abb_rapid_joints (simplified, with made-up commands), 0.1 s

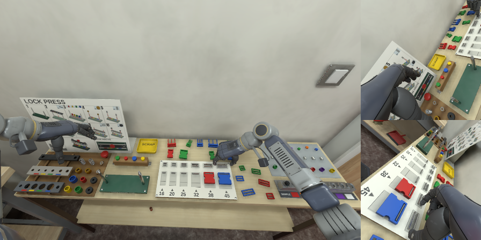R joints 48 49 -71 74 81 -81 -76, 485 -172 852, 3 0 -100, -2 100 0, 38, tips 15 10 124, 15 84 126, 6 43 75, -10 40 66, -22 39 59. L joints 79 50 -45 107 71 -102 -25, 407 366 1045, 0 0 -100, -87 50 0, 96, tips 15 12 123, 21 -106 124, 4 -106 125, -13 -107 122, -28 -104 102. Torso joints 616. Base. Camera 114 4 1481, 71 3 -70, 5 -100 0
T_ROB_R: MoveAbsJ [48.4,48.7,-71.5,73.6,80.8,-81.1,-76.4], v10, fine, tool0;
T_ROB_R: g_MoveTo 37.9;
T_ROB_R: Set_thumb [14.8,10.5,124.5];
T_ROB_R: Set_index [14.6,83.5,125.6];
T_ROB_R: Set_middle [6.3,43.2,74.5];
T_ROB_R: Set_ring [-9.9,40.0,65.8];
T_ROB_R: Set_little [-21.5,39.1,59.2];
T_ROB_L: MoveAbsJ [78.6,49.9,-45.1,106.7,71.0,-102.3,-25.4], v10, fine, tool0;
T_ROB_L: g_MoveTo 96.0;
T_ROB_L: Set_thumb [15.1,12.0,123.1];
T_ROB_L: Set_index [21.1,-105.7,124.2];
T_ROB_L: Set_middle [4.0,-106.2,125.3];
T_ROB_L: Set_ring [-12.5,-106.9,121.5];
T_ROB_L: Set_little [-28.1,-104.4,102.2];
Set_torso [616.1];
Set_base [0.0,0.0,0.0];

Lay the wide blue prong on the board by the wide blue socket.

T_ROB_R: MoveAbsJ [41.0,52.7,-68.8,65.0,82.9,-76.5,-78.7], v400, fine, tool0;
T_ROB_R: g_MoveTo 37.8;
T_ROB_R: Set_thumb [14.8,10.7,124.5];
T_ROB_R: Set_index [14.6,83.4,125.6];
T_ROB_R: Set_middle [6.4,43.3,73.8];
T_ROB_R: Set_ring [-9.9,40.0,66.0];
T_ROB_R: Set_little [-21.1,39.2,58.5];
T_ROB_L: MoveAbsJ [78.6,49.8,-45.2,106.6,70.9,-102.2,-25.4], v10, fine, tool0;
Set_base [-0.2,0.2,0.0];
